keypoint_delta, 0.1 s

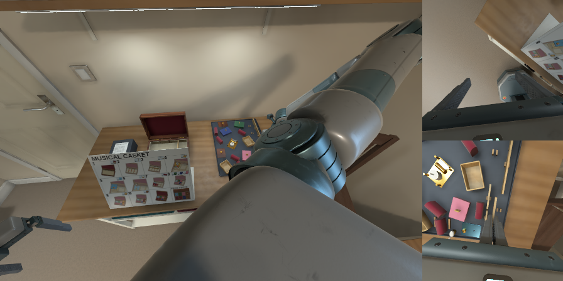R 332 701 474, 1 100 0, 99 -1 11, 4. L -552 579 8, 0 100 0, 64 0 77, 128. Base. Head -50 52. Camera 769, 0 79 61, 100 0 0

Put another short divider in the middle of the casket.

R429489504504500500495500499 L500500500499500500499501501 B500500500
